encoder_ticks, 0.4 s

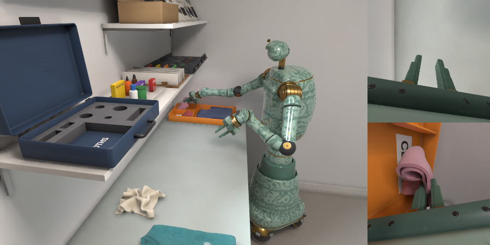R joints 53 34 -19 45 51 -33 -109, 734 -505 894, 86 -12 -50, 51 30 81, 9. L joints 10 38 -18 136 44 -89 -34, 468 230 925, 74 -14 -65, -64 12 -76, 29. Torso joints 316. Base. Camera 575 1712 1606, 7 -92 -38, -100 -8 0
2652,2429,1834,2564,2626,1670,802,9,2165,2482,1848,3598,2546,1032,1664,29,316,0,0,2048

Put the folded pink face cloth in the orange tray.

2599,2435,1871,2629,2600,1623,925,5,2165,2482,1848,3598,2545,1032,1664,29,316,0,0,2048
